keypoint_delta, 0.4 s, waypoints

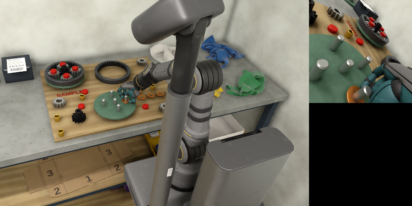R -46 777 950, -5 100 -3, -78 -2 63, 17, tips 14 18 91, 14 59 92, 5 38 52. Base. Camera 814, 6 63 77, 100 -10 0

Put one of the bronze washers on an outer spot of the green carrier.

R500500500506500495493500505t499493500i499508500m500500502 B500500500
